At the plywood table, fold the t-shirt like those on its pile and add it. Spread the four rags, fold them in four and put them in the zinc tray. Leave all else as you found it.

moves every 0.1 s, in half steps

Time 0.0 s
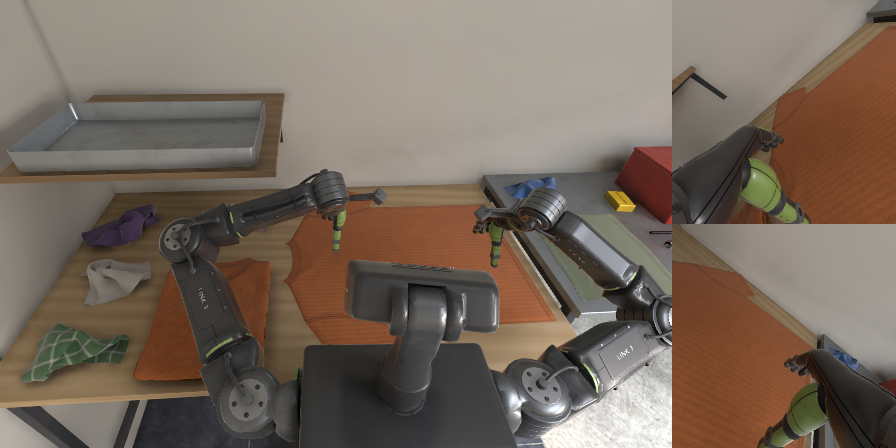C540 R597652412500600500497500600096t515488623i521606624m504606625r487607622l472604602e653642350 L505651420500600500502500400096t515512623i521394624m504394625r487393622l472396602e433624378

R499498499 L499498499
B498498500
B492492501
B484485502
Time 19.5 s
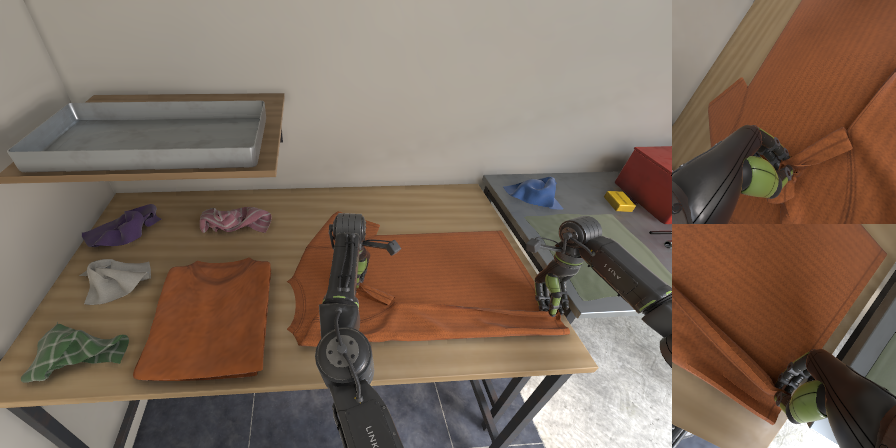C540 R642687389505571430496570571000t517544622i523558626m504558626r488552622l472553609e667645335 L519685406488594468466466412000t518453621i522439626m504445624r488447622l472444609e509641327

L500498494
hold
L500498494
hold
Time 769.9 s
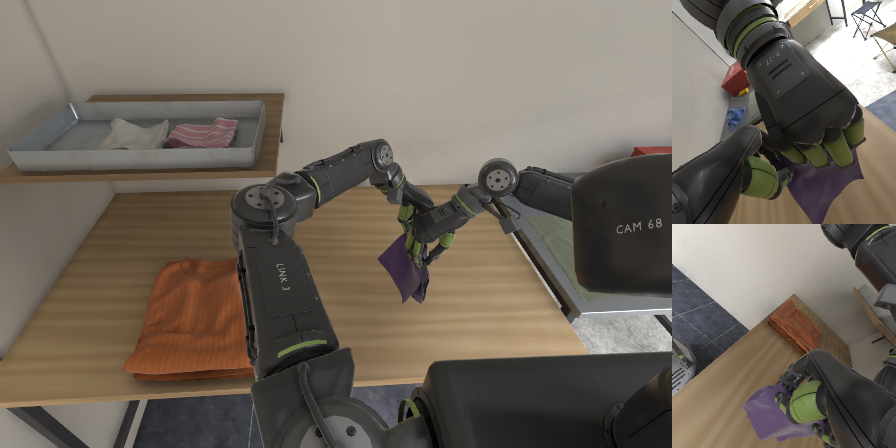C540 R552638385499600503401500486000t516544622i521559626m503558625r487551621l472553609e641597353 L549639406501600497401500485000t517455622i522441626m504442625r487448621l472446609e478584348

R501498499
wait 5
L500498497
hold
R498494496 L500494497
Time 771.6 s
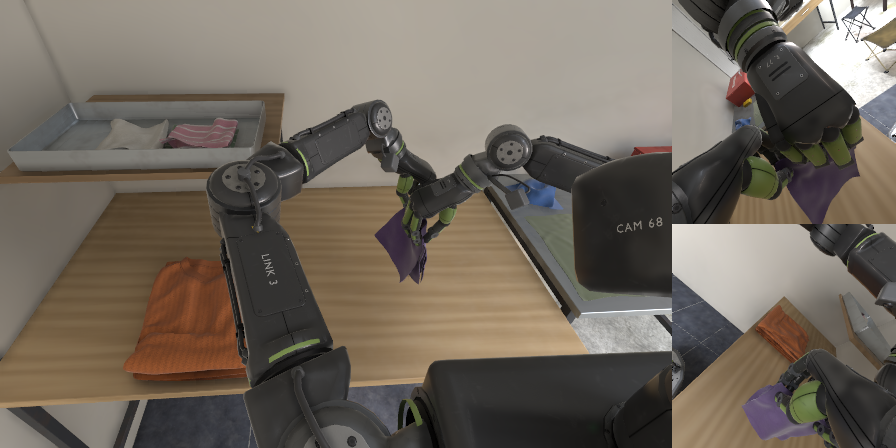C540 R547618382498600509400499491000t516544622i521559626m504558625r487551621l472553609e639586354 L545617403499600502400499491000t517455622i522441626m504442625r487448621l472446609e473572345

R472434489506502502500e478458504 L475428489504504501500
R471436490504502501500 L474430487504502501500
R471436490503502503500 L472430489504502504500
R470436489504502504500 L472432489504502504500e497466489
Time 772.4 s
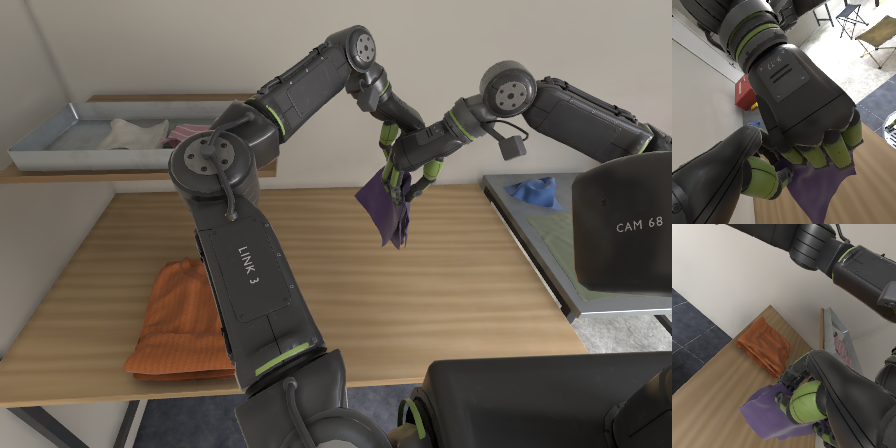C540 R533590379494599516400496493000t516544622i521559626m504558625r487551621l472553609e627569355 L532588399496600508400496494000t517455622i522441626m504442625r487448621l472446609e469559338

R463442491506500505500 L461440490506500505500
R461442490506500505500 L461438490506500505500
R458444490504500504500 L460440491503500505500
R457444491504500504500 L458442490503500505500
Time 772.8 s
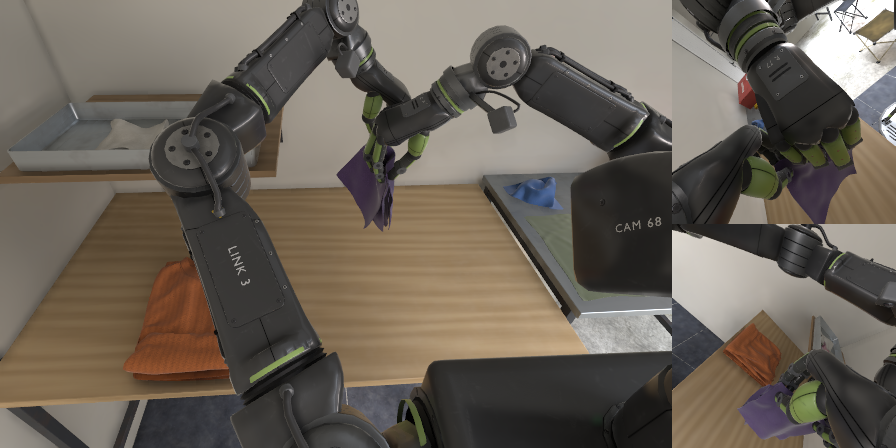C540 R524578377491598519401493493000t516544622i521560626m504558625r487551621l472553609e619563354 L523575398492599512400493493000t517455622i522441626m504442625r487448621l472446609e467554335

R457446491506500505500 L457442491503498505500
R457446491506498505500 L455444490505498507500
R456446493505498507500 L455444490505500507500e509472487
R456448493505500507500 L455444490506500505500e512472487
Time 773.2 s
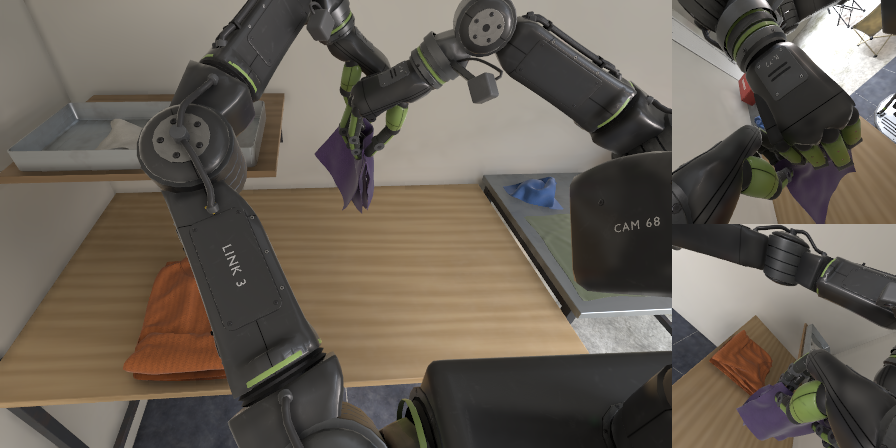C540 R514567376488597522401489491000t516544622i521560626m504558625r487551621l472553609e608557351 L513563397488598515401489492000t517455622i522441626m504442625r487448621l472446609e468548331

R456450493505500507500e453464477 L455444490506498505500e514474491
R455450490506498505500e454454470 L454446491505498507500e519476493
R454448491506498505500e451452465 L454446491505498507500
R458452493505498507500e450462466 L458452490503500505500
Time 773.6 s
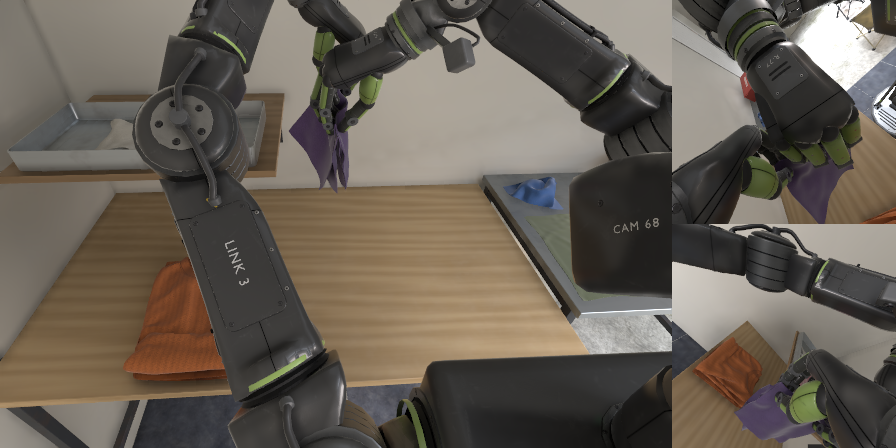C540 R503557375484595525401486490000t516544622i521560626m503558625r487551621l472553609e598547345 L502552396484597519401486491000t517455622i522441626m504442625r487448621l472446609e470543329

R467462495503498505500e458472468 L467462492503500505500
R479474497e466482475 L478472494
R493484496503500503500e482490487
Re496500499 L500494497
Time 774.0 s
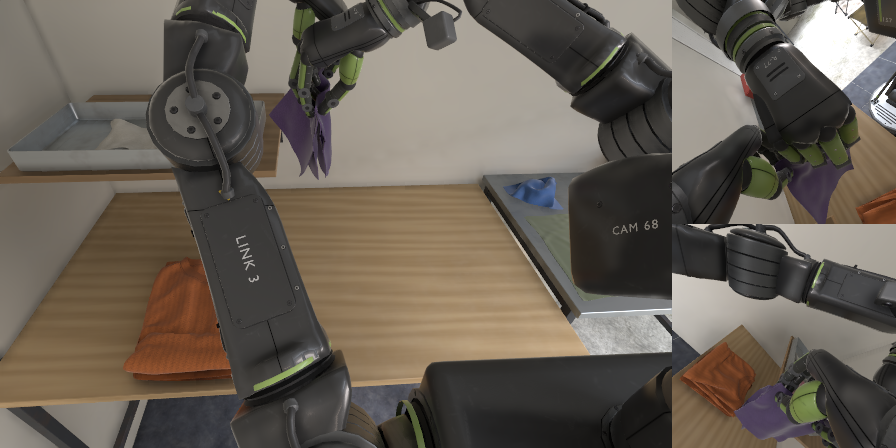C540 R497551374481594527402484489000t516544622i521560626m503558626r487551621l472553609e591543340 L496546395482596520402484491000t517455622i522441626m504442625r487448621l472446609e475540329

L503498497
hold
R503500497
hold
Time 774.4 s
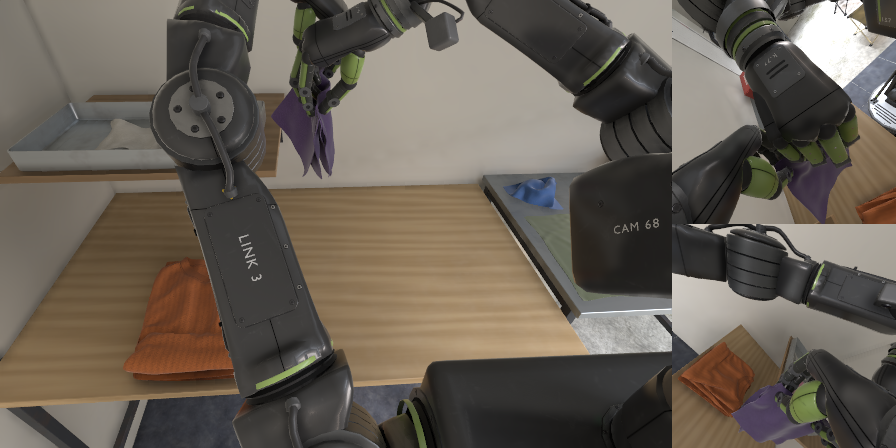C540 R498551374481594527402483489000t516544622i521560626m503558626r487551621l472553609e592543340 L496546395482596520402484491000t517455622i522441626m504442625r487448621l472446609e475540329

L504498496
L507498495
hold
hold
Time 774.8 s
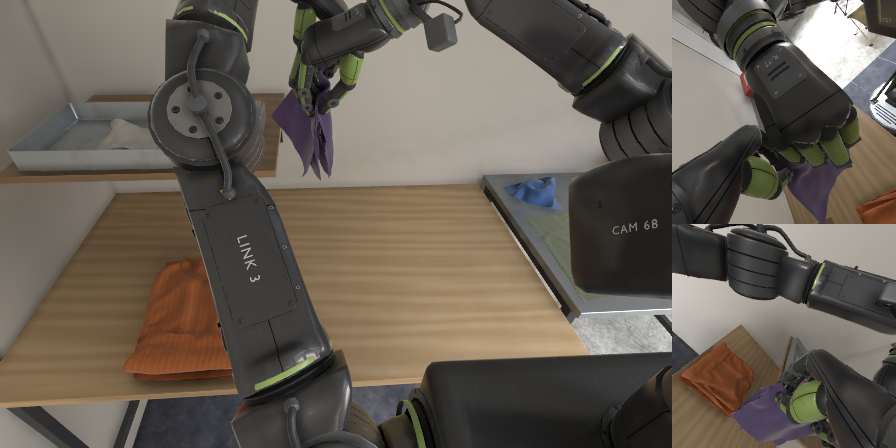C540 R498551374481594527402483489000t516544622i521560626m503558626r487551621l472553609e592543340 L496546395482596520402484491000t517455622i522441626m504442625r487448621l472446609e475540328

hold
hold
hold
R504498496
hold
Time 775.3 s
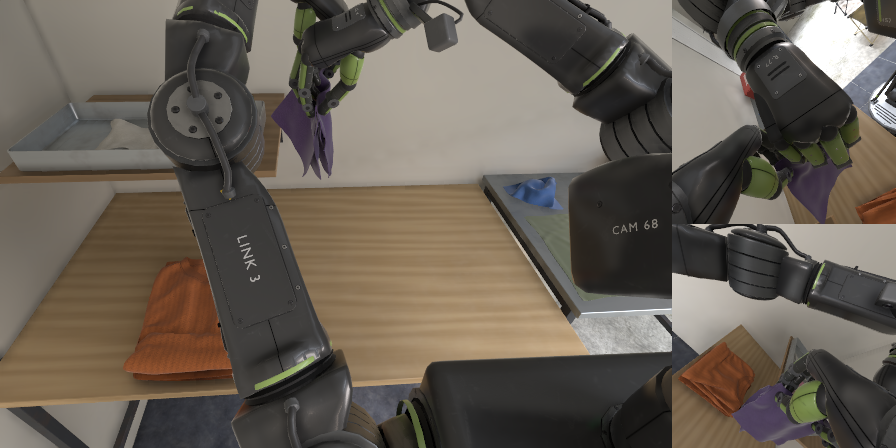C540 R498551374481594527402484489000t516544622i521560626m503558626r487551621l472553609e592543340 L496546395482596520402484491000t517455622i522441626m504442625r487448621l472446609e474540328

hold
hold
hold
hold
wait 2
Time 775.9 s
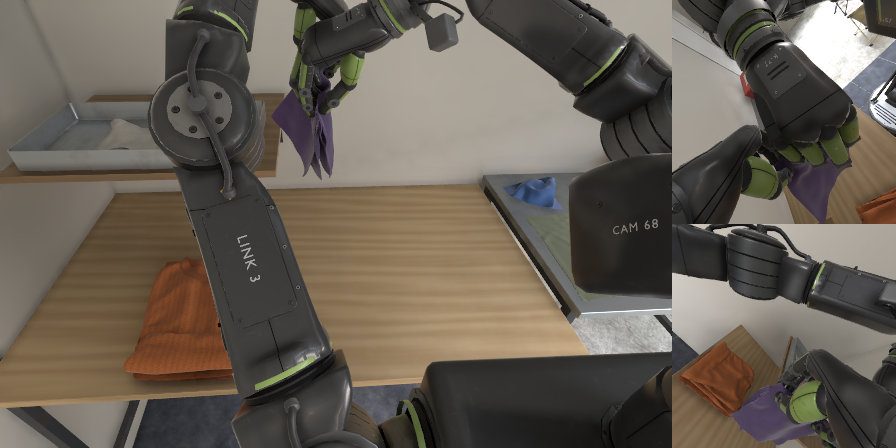C540 R498551374481594527402483489000t516544622i521560626m503558626r487551621l472553609e592543340 L496546395482596520402484491000t517455622i522441626m504442625r487448621l472446609e474540328

B501501500
B502505500
B505512500
B507518500
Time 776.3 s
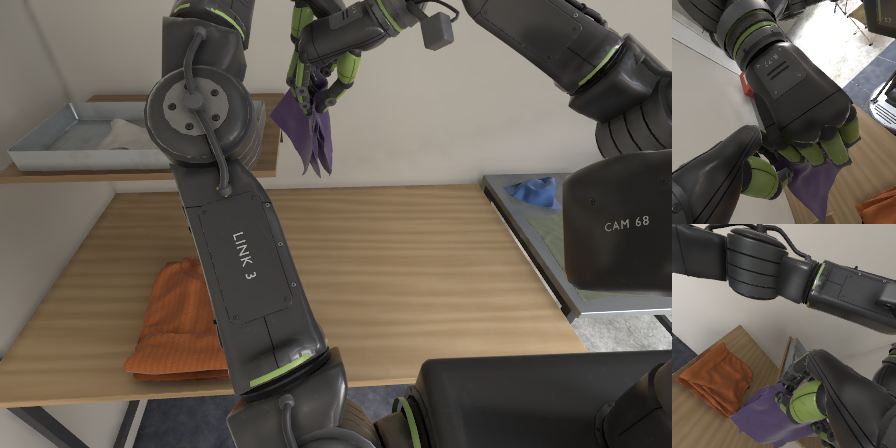C540 R496550375480594528402483489000t516544622i521560626m503558626r487551621l472553609e590543341 L494545396482596520402483491000t517455622i522441626m504442625r487448621l472446609e472540329

B510524501
B512529501
B515535501
B517539501
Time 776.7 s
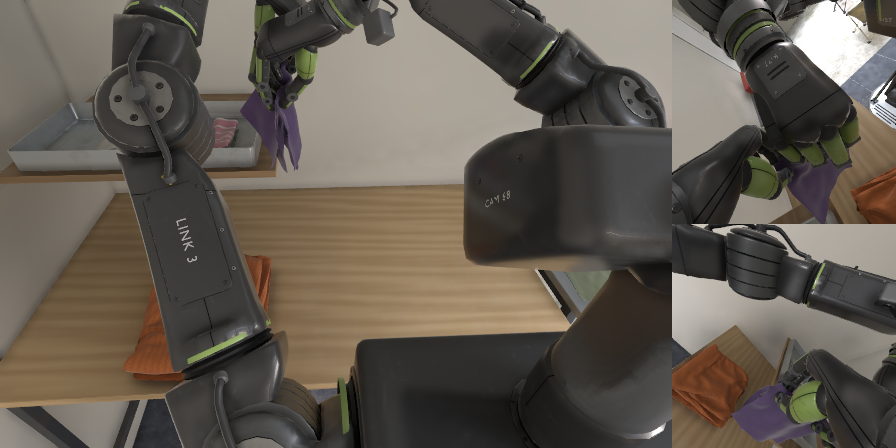C540 R481551380481594527402483488000t516544622i521560626m503558626r487551621l472553609e577543346 L479546401482596520402484490000t517455622i522441626m504442625r487448621l472446609e460540334

B519544501
B520548501
B522552501
B523554501
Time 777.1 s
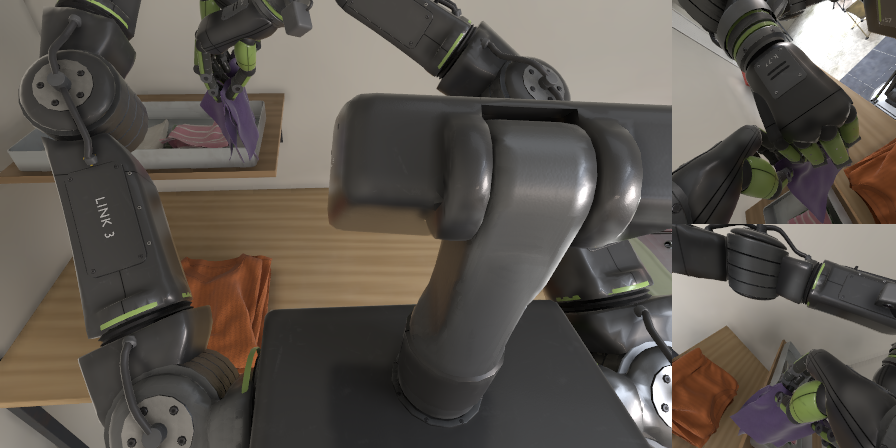C540 R459551388481594527402483488000t516544622i521560626m503558626r487551621l472553609e556543353 L457546409482596520402484490000t517455622i522441626m504442625r487448621l472446609e439540341

B524557502
B525559502
B526560502
B525560501
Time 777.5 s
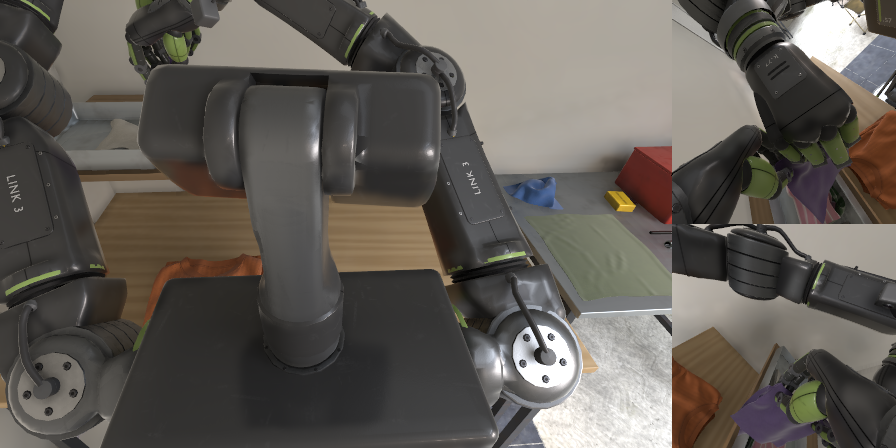C540 R432551397481594527402484487000t516544622i521560626m503558626r487551621l472553609e530543363 L430546418482596520402484489000t517455622i522441626m504442625r487448621l472446609e412540350

B525560501
B525559501
B525558502
B524556502
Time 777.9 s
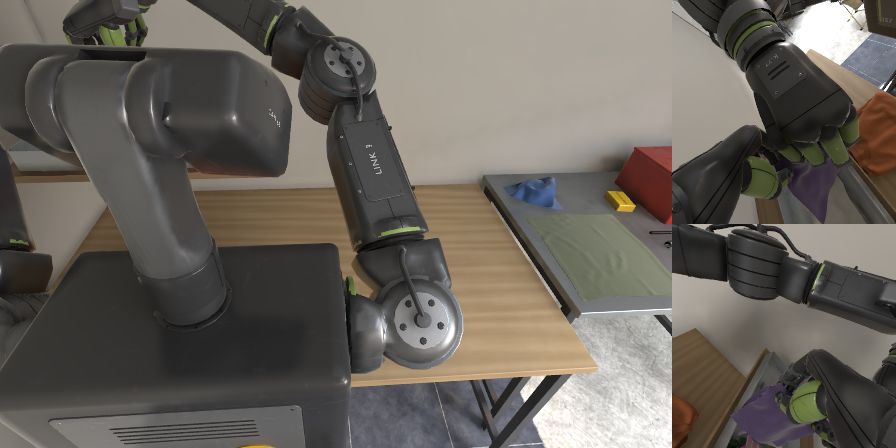C540 R405551406481594527402484487000t516544622i521560626m503558626r487551621l472553609e504543372 L404546426482596520402484489000t517455622i522441626m504442625r487448621l472446609e386540359

B523553501
B521550501
B519546501
B518542501
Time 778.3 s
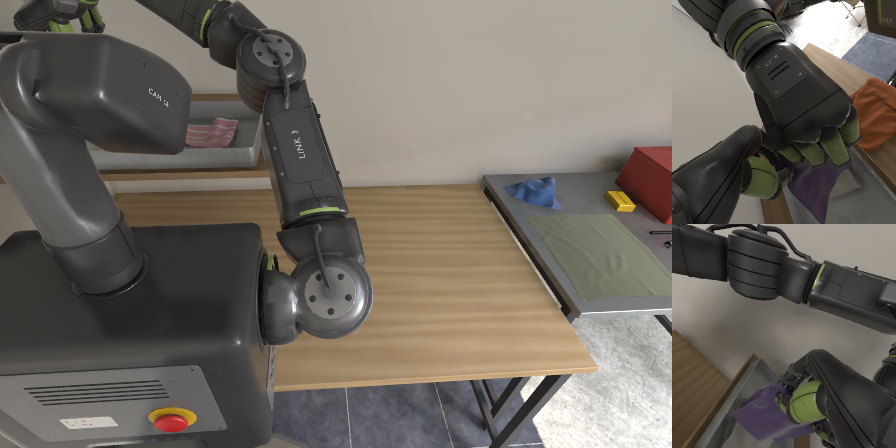C540 R383551413481594527402484487000t516544622i521560626m503558626r487551621l472553609e481543380 L381546434482596520402484489000t517455622i522441626m504442625r487448621l472446609e363540366

B516538501
B513532501
B511527501
B509521500
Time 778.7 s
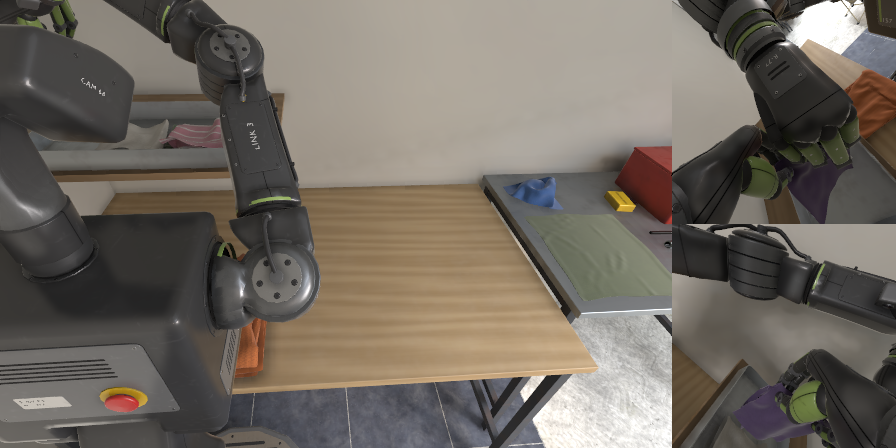C540 R369551417480594527402484487000t516544622i521560626m503558626r487551621l472553609e466543385 L367546438482596520402484488000t517455622i522441626m504442625r487448621l472446609e349540371

B507515500
B504509500
hold
hold
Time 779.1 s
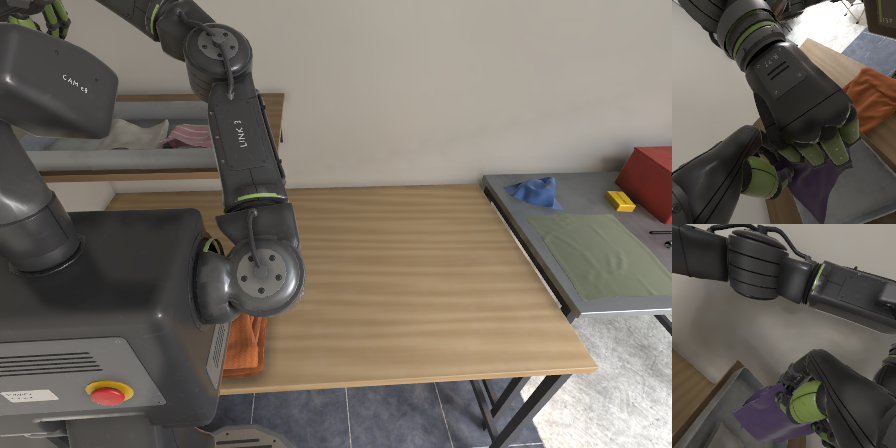C540 R366551419480594527402484487000t516544622i521560626m503558626r487551621l472553609e462543387 L364546440482596520402484489000t517455622i522441626m504442625r487448621l472446609e344540372

hold
hold
hold
hold
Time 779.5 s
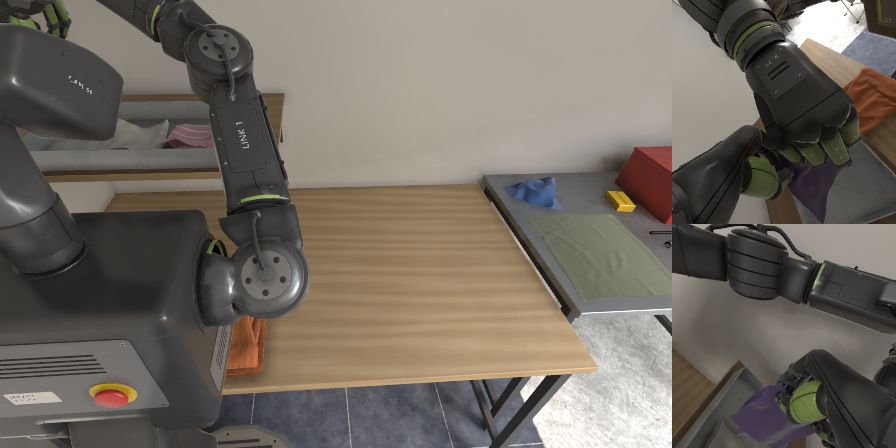C540 R366551419480594527402483487000t516544622i521560626m503558626r487551621l472553609e461543387 L364546439482596520402484489000t517455622i522441626m504442625r487448621l472446609e344540372

hold
hold
hold
L504498496
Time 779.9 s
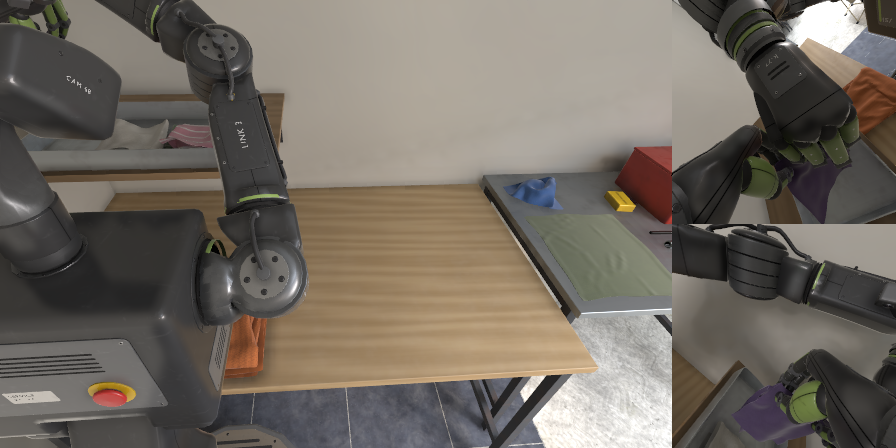C540 R366551419480594527402483487000t516544622i521560626m503558626r487551621l472553609e461543387 L364546439482596520402484488000t517455622i522441626m504442625r487448621l472446609e344540372

R503498497
hold
hold
hold
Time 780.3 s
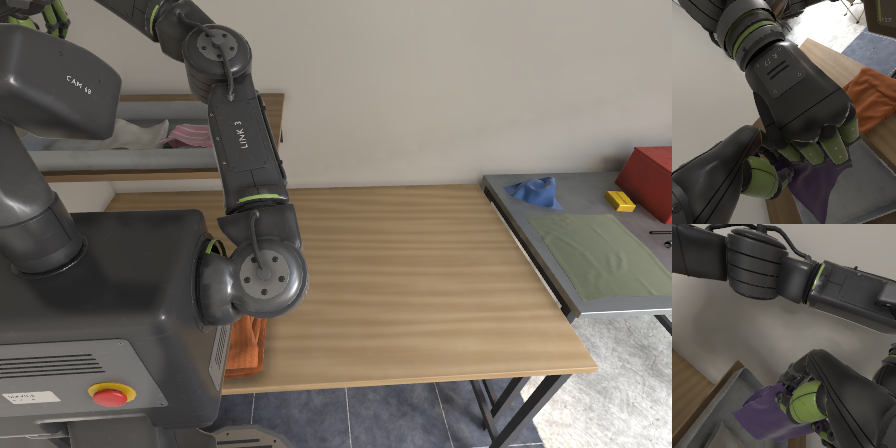C540 R366551419480594527402484487000t516544622i521560626m503558626r487551621l472553609e461543387 L364546439482596520402484489000t517455622i522441626m504442625r487448621l472446609e344540372

hold
hold
hold
hold
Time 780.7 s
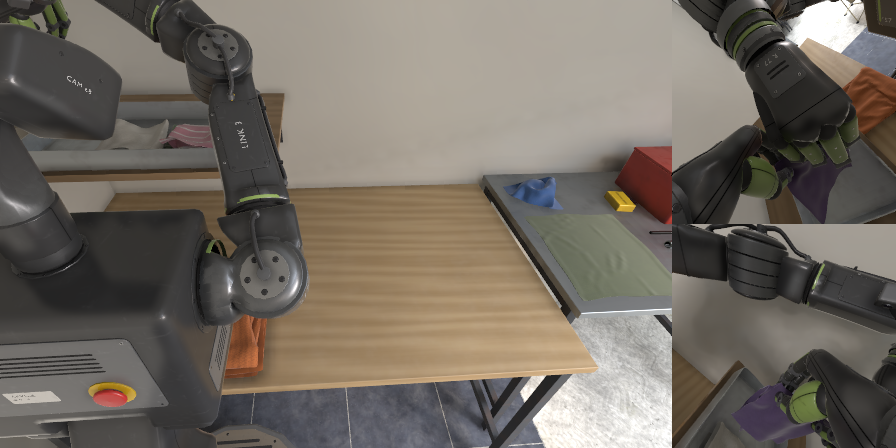C540 R366551419480594527402483487000t516544622i521560626m503558626r487551621l472553609e461543387 L364546439482596520402484489000t517455622i522441626m504442625r487448621l472446609e344540372

hold
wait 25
R503504503 L504504501
R502512510499500501500e499506504 L505512510500500503500
R500522518499502504500e500506506 L504522517499502504500
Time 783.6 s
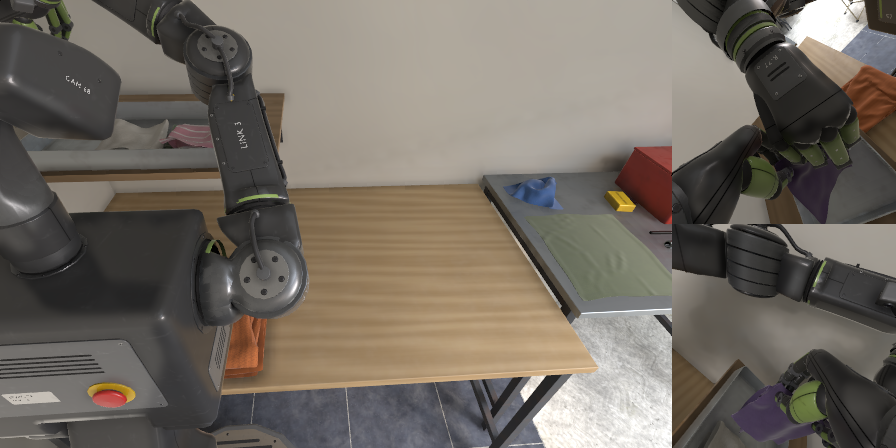C540 R366553420480594526402483487000t516544622i521560626m503558626r487551621l472553609e461543387 L364548441481596520402483489000t517455622i522441626m504442625r487448621l472446609e344540373

R500526524499502504500e502514510 L504530522500502506500
R503530524499502504500 L505534521500500506500
R504528520498500506500 L505532518500500506500
R509528514496500504500 L508534515499500504500
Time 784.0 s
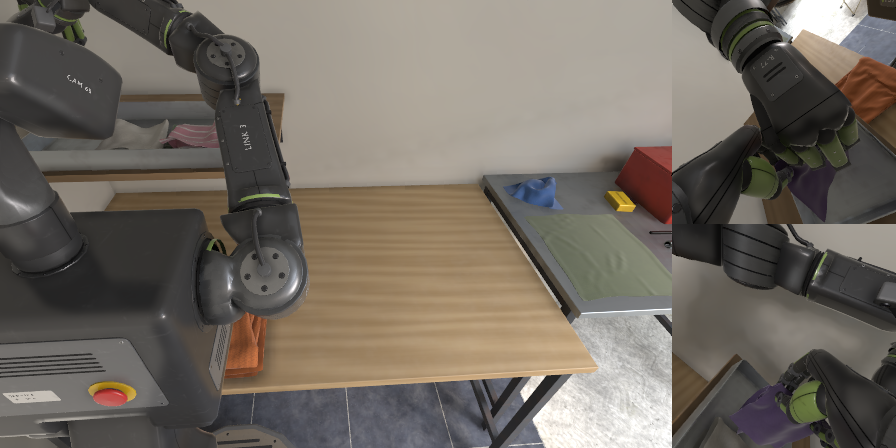C540 R366560426477594525403479488000t516544622i521560626m503558626r487551621l472553609e463547390 L364555446477595519403479490000t517455622i522441626m504442625r487448621l472446609e345543376

R515528510496500504500 L515532510497500503500
R519526509496500504500 L519530509496500504500
R525524508496498504500 L525528508496500504500
R530526508496498504500 L532530509496498504500
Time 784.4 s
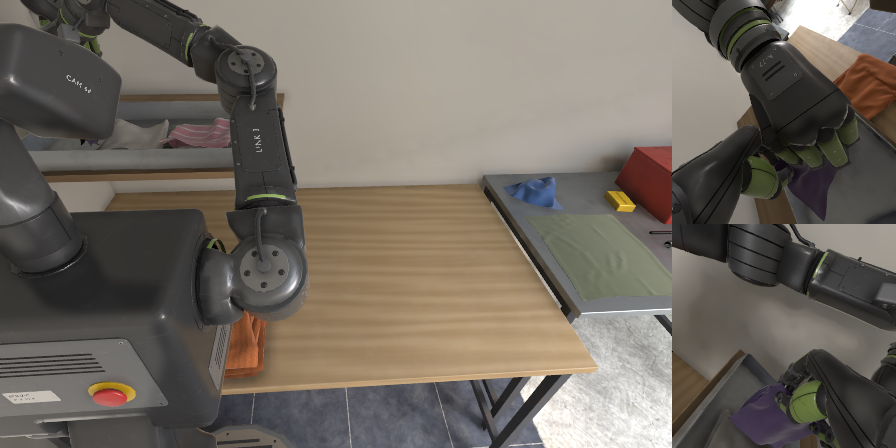C540 R369566429474594522404476488000t516544622i521560626m503558626r487551621l472553609e469551394 L368562449474595516403476490000t517455622i522441626m504442625r487448621l472446609e346546379

R537528509495498506500m501490496 L536532511495498506500
R540528509493498505500 L539532508495498506500
R542526507493498505500 L542532507495500506500
R540526506495500506500 L540532506496500504500
